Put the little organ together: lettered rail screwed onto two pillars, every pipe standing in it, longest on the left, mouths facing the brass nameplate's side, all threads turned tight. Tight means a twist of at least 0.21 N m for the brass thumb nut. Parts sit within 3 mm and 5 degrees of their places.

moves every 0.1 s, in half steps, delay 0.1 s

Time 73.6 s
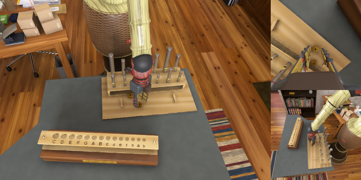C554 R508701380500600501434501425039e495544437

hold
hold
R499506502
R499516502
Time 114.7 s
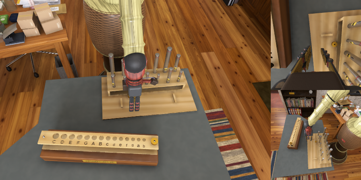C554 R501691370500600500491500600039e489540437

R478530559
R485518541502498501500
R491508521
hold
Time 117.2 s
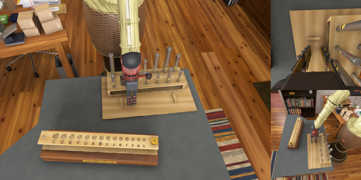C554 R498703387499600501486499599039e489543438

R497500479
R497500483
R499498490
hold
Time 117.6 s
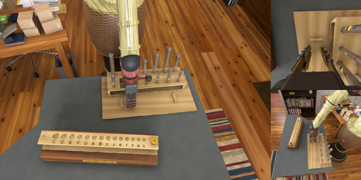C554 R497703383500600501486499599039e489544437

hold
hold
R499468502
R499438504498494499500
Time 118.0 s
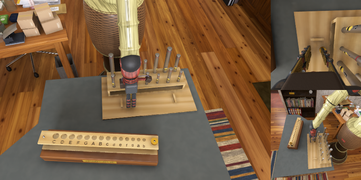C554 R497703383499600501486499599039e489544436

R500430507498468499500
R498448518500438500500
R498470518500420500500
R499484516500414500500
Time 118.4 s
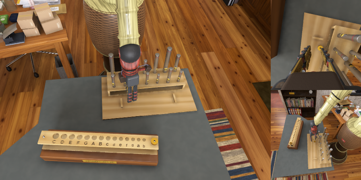C554 R497692385500600500458500591039e488536442

R499492516502414501500
R499494516501414503500
R498496518499414502500
R497500519500414500500
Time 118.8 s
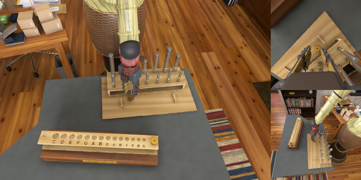C554 R497691387499600500414499550039e488533444

R498504518500418500500
R498514513500428500500
R501532510500452500500
R500546507500476500500
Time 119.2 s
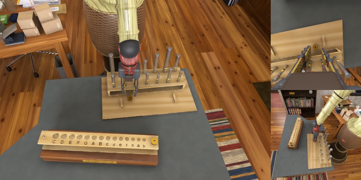C554 R496693390500600500400500498039e487533445

R499542504
R500526500
R501510503
hold
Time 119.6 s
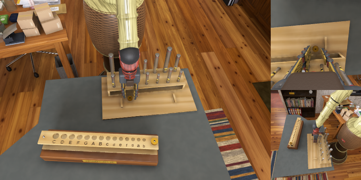C554 R496701390500600501400500492039e488539441

hold
hold
R501506498
R501516496
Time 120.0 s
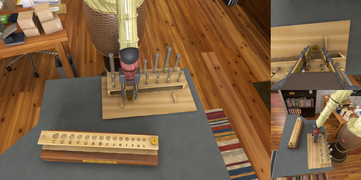C554 R496701391500600500400500492039e488540441

R501522498
R500520500
R501510503
R499502504
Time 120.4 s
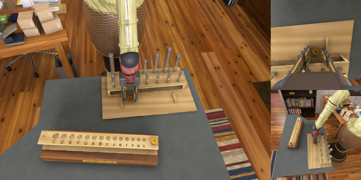C554 R496706390500600500400500492039e489543438

hold
R501496503500500500461
hold
hold
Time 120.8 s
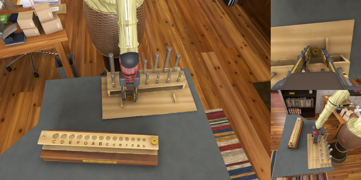C554 R496706390500600500400500492039e489544438

hold
hold
hold
hold
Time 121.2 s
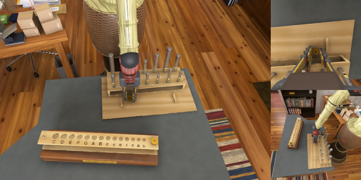C554 R496706390500600500400500492026e489544438

hold
hold
hold
hold
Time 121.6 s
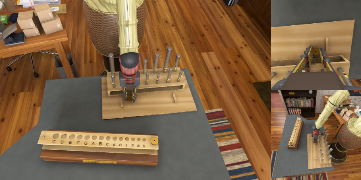C554 R496706390500600500400500492025e489544438

hold
R499464502
R492430497500494500500
R468410476500472500500
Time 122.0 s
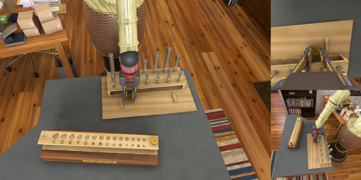C554 R496703390500600500400500492025e488542439

R442420457500450500500
R418440436500432500500
R405460426501420503500
R400470422501416503500
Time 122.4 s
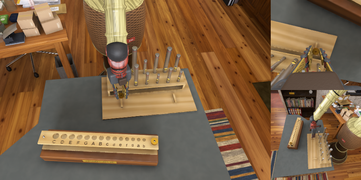C554 R483688380501600500410501456025e481534442

R402470423499416502500
R402468426497416501500
R403466429497414501500
R401466428498414503500
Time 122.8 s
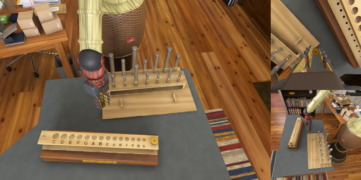C554 R463683364501600501451501413025e470537437

R402468426498416503500
R402470426499416502500
R404470425499416502500
R402468426497414501500
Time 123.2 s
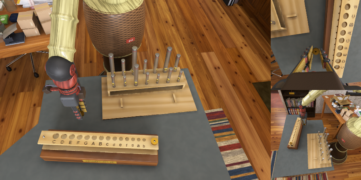C554 R443677349500600502510502400025e459544432

R404468427497414501500
R408468430497418501500
R413472436499424502500
R428482446499436502500
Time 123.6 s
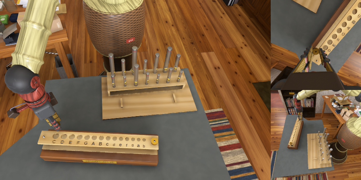C554 R423672333501600502564501423025e449555426

R445492459497450501500
R469504477497470501500
R487510494
R501508503499496502500
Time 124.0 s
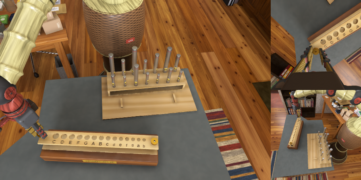C554 R413671325500600502584500446025e443568421

hold
R502496504
hold
hold
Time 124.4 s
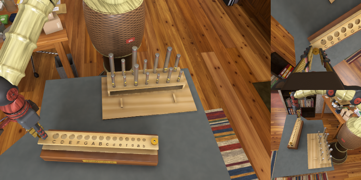C554 R413673325500600501584501446025e443569420

hold
hold
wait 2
R501504506
R502512508498502499500
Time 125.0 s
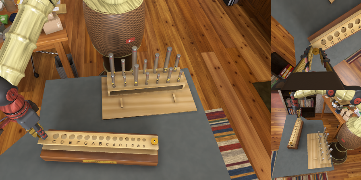C554 R413673325500600501584501446025e443570420

R502518508
R501514503
R501508503
R502500504499500502500
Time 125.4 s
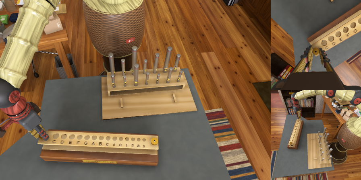C554 R413677326500600501584500446025e443571420

hold
hold
R501498503500546500500
R501498503500592500500
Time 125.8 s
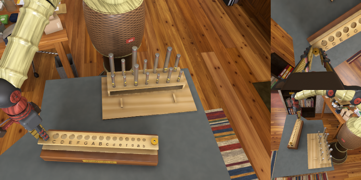C554 R413677326500600500583500444025e443571420

R501498503500614500500
R501498503500616500500
R501498503500616500500
R501498503500616500500
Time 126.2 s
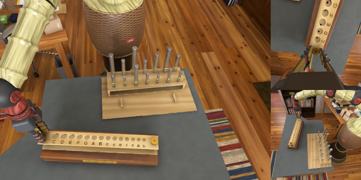C554 R413677325500600500518500402025e443571420

R499498504500616500500
R499498504500618500500
R499498504500618500500
R499498504498616499500
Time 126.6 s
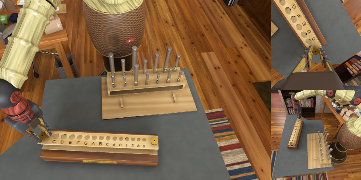C554 R413677325499600501440500420025e443571420

R499498504498616499500
R499498504501616498500
R501498506501616498500
R501498506498616499500
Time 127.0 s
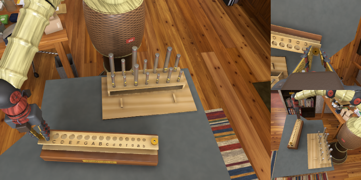C554 R413677325500600501401500489025e443572420

R501498506498616499500
R502498504500616500500
R502498504500616500500
R502498504498616499500
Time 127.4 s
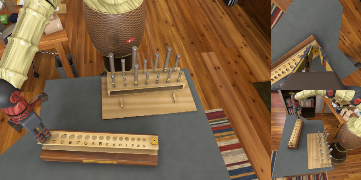C554 R413677326499600501418499558025e443571420

R502498504498616499500
R502498504498616499500
R502498504498616499500
R502498504498616499500
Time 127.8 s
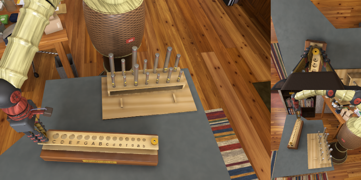C554 R413677326500600501497499600025e443571420

R502498504498616499500
R502498504498616499500
R501498503498616499500
R501498503500614500500
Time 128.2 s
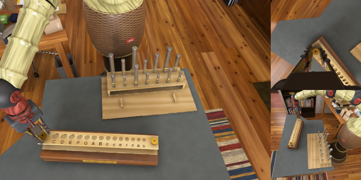C554 R413677326500600501571500570025e443571420

R501498503500614500500
R502498504500608500500
R502498504500570500500
R501498503500528500500
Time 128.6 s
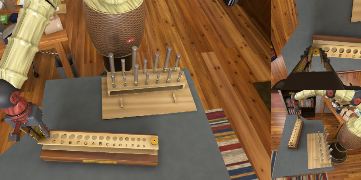C554 R413677326500600501600500500025e443571420

hold
hold
R501498503498500499514
hold
hold
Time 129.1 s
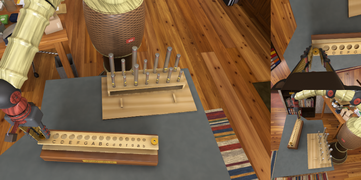C554 R413677326500600501600500495025e443571420

hold
hold
hold
R501492506
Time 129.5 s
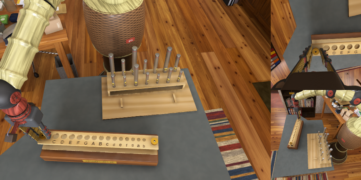C554 R413677326500600501600500495031e443572420

hold
R501494506499492502500
R502496504499454502500
R502498504500412500500
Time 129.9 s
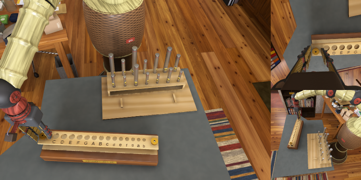C554 R413677326500600500600500497039e443571420

R502498504500390500500
R499498504500384500500
R499494504500384500500
R501494506500384500500
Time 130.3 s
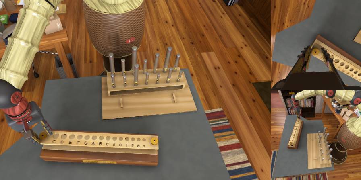C554 R413678326500600500585500553039e443571420

R501494506499384502500
R499496504499384502500
R501496503500386500500
R501496503500386500500
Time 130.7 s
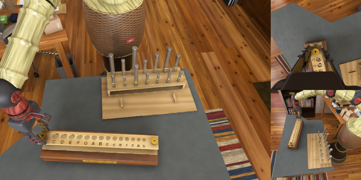C554 R413677326500600500508500600039e443570420

R501496503500384500500
R499494504500384500500
R499496504500384500500
R501496503500386500500
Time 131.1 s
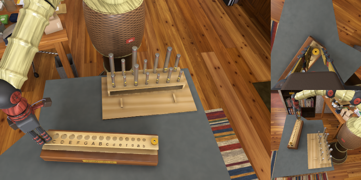C554 R413677326500600501432499574039e443571420

R501496503499386502500
R501496503499384502500
R502494504500384500500
R502494504500384500500
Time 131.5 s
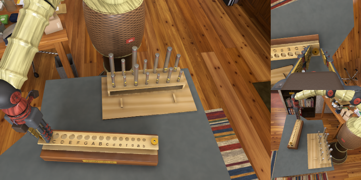C554 R412678326500600500400500501039e443571420

R501496503500384500500
R502496504500384500500
R502496504500386500500
R502496504499386502500
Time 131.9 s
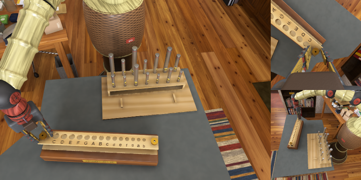C554 R413677325500600501432501427039e443572420

R502496504499384502500
R502496504500384500500
R502494504500384500500
R501496506500384500500
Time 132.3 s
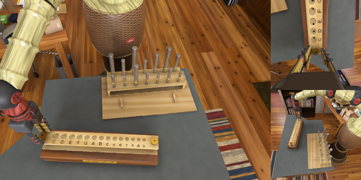C554 R413677325500600501507501400039e443572420

R502496504498384499500
R501496506498392499461
R499494504500432500500
R499494504500474500500
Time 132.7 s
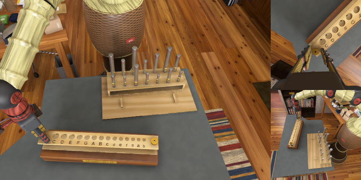C554 R413678325500600500577500436039e443571420

R502496504500496500500
R502496504
hold
hold
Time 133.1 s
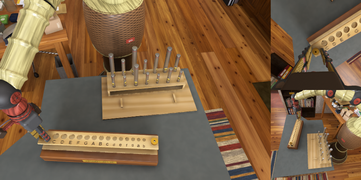C554 R413678326500600501584500446031e443572420

hold
hold
hold
R502496504500508500500
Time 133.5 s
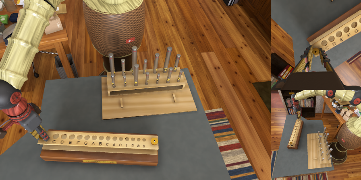C554 R413677325500600501584500446025e443572420

R502496504500546500500
R501496503500586500500
R501496503500610500500
R501496503500616500500
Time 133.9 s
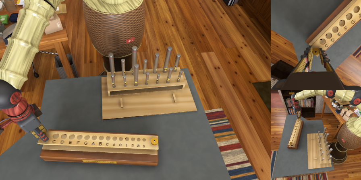C554 R413677325500600501564501423024e443572420

R501496503500616500500
R501496503500616500500
R499496504500616500500
R499496504500616500500
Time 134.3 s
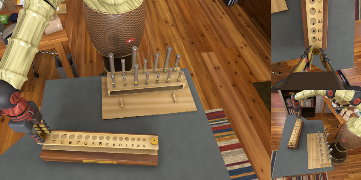C554 R413677325500600501497501400024e443572420

R499496504500616500500
R499496504500616500500
R501496506500616500500
R501496506500616500500
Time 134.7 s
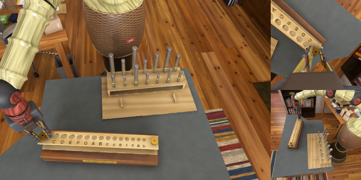C554 R413678325500600501418500442024e443572420

R501496506500616500500
R501496506500616500500
R501496506498616499500
R501496506498616499500
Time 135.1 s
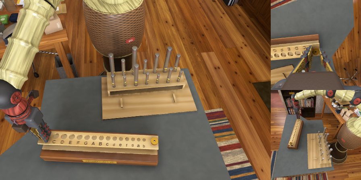C554 R413678326500600501401499511024e443571420

R501496506500616500500
R502496504500616500500
R502496504498616499500
R502496504498616499500
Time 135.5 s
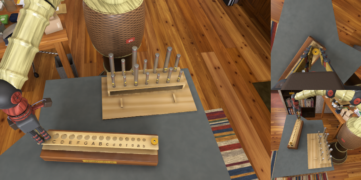C554 R413678326499600501449499586024e443571420

R502496504498616499500
R502496504498616499500
R502496504498616499500
R502496504500616500500
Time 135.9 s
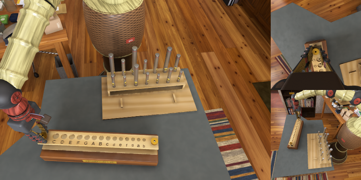C554 R413678326500600501529499596024e443571420

R502496504500616500500
R502496504500616500500
R502496504500616500500
R502496504500608500500
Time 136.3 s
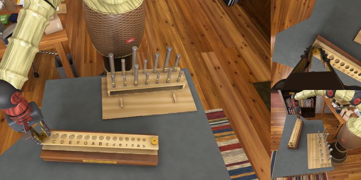C554 R413678326500600501590500544024e443571420

R502496504500570500500
R502496504500528500500
hold
hold
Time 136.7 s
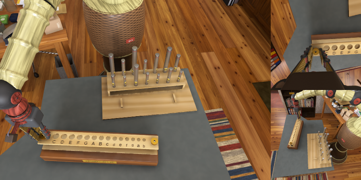C554 R413678326500600501600500494024e443571420

R502496504500500500514
hold
hold
hold
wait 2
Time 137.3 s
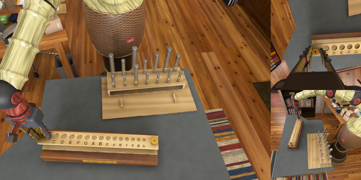C554 R413678326500600501600500494033e443572420

R499494504498492499500
R499494504498454499500
R499492504499412502500
R501494506499390502500
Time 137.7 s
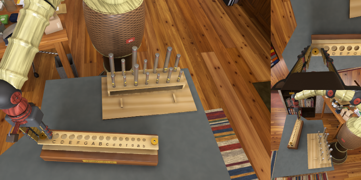C554 R413678326500600501600500499038e443571420

R501494506500386500500
R499496504500384500500
R499494504500384500500
R499496504500384500500
